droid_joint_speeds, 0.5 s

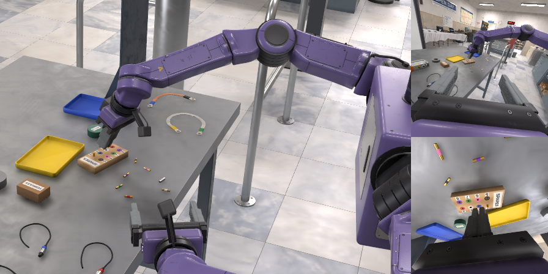R joints 105 8 46 49 89 67 -136, 730 -166 57, 39 -17 -91, 39 92 0, 4. L joints 126 94 44 109 13 -62 99, 481 279 197, 35 -93 -7, -93 -36 1, 94. Torso joints 720. Camera 285 1258 894, 12 -87 -48, -98 -18 9

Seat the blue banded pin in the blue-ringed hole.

[-0.04, -0.01, 0.00, -0.04, 0.00, -0.02, 0.00, 1.00, 0.00, 0.00, 0.00, 0.00, 0.00, 0.00, 0.00, 0.00, 0.000]
